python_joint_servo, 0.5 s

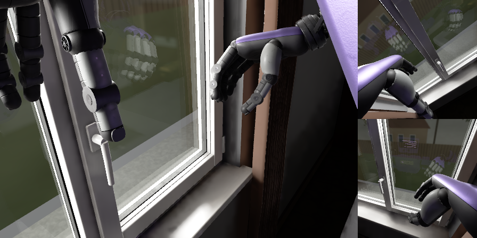R joints 43 104 -13 130 -73 47 -130, 580 -424 1336, 18 54 -82, 98 -4 18, 68, tips 26 33 218, 37 126 219, 7 128 219, -22 128 213, -48 132 191. L joints 143 25 -85 101 104 -98 78, 558 67 1511, 0 0 -100, -100 0 0, 168, tips 26 19 216, 37 -182 218, 7 -183 219, -22 -184 213, -49 -181 180. Torso joints 474. Camera 207 243 1657, 58 -68 -45, -78 -62 -6
right.servo_j([0.749, 1.811, -0.231, 2.269, -1.268, 0.818, -2.261])
right.gripper.move(0.068)
right.move_thumb(0.026, 0.033, 0.218)
right.move_index(0.037, 0.126, 0.219)
right.move_middle(0.007, 0.128, 0.219)
right.move_ring(-0.022, 0.128, 0.213)
right.move_little(-0.048, 0.132, 0.191)
left.servo_j([2.500, 0.429, -1.482, 1.759, 1.815, -1.714, 1.356])
left.gripper.move(0.168)
left.move_thumb(0.026, 0.019, 0.216)
left.move_index(0.037, -0.182, 0.218)
left.move_middle(0.007, -0.183, 0.219)
left.move_ring(-0.022, -0.184, 0.213)
left.move_little(-0.049, -0.181, 0.180)
torso.move(0.474)

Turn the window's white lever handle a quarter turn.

right.servo_j([0.855, 1.869, -0.542, 2.317, -1.189, 0.552, -2.273])
right.gripper.move(0.053)
right.move_thumb(0.027, 0.046, 0.216)
right.move_index(0.037, 0.119, 0.218)
right.move_middle(0.007, 0.124, 0.219)
right.move_ring(-0.022, 0.125, 0.213)
right.move_little(-0.048, 0.129, 0.191)
left.servo_j([2.499, 0.428, -1.483, 1.761, 1.813, -1.712, 1.358])
